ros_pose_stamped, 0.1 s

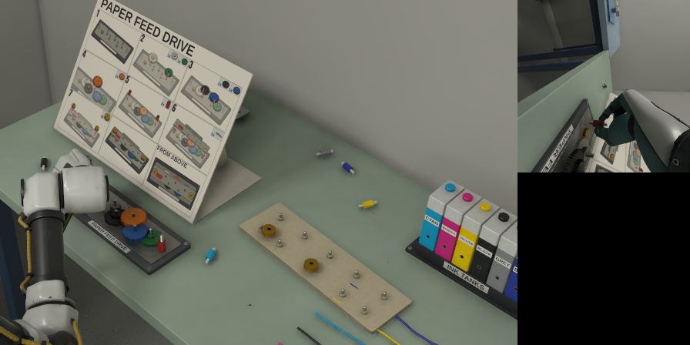R 564 -351 42, 57 -40 -72, 64 76 8, 2, tips 16 34 125, 16 58 126, 7 45 63, -11 43 56, -22 42 51. Base. Camera -624 -478 1042, 77 -12 -63, -12 -99 5
pose: {position: {x: 0.5636, y: -0.3511, z: 0.0417}, orientation: {x: 0.332, y: 0.864, z: -0.094, w: 0.365}}
gripper: {position: 0.0024}
thumb: {thumb_x: 0.0162, thumb_y: 0.0341, thumb_z: 0.1247}
index: {index_x: 0.0161, index_y: 0.0579, index_z: 0.1259}
middle: {middle_x: 0.0067, middle_y: 0.0449, middle_z: 0.0630}
ring: {ring_x: -0.0105, ring_y: 0.0428, ring_z: 0.0556}
little: {little_x: -0.0222, little_y: 0.0421, little_z: 0.0509}
base: {forward: 0.0000, left: 0.0000, turn_left: 0.000}

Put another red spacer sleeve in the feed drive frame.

pose: {position: {x: 0.5634, y: -0.3509, z: 0.0329}, orientation: {x: 0.333, y: 0.864, z: -0.094, w: 0.365}}
gripper: {position: 0.0000}
thumb: {thumb_x: 0.0168, thumb_y: 0.0436, thumb_z: 0.1222}
index: {index_x: 0.0177, index_y: 0.0484, index_z: 0.1230}
middle: {middle_x: 0.0067, middle_y: 0.0450, middle_z: 0.0630}
ring: {ring_x: -0.0107, ring_y: 0.0430, ring_z: 0.0551}
little: {little_x: -0.0217, little_y: 0.0422, little_z: 0.0511}
base: {forward: -0.0001, left: -0.0001, turn_left: 0.000}
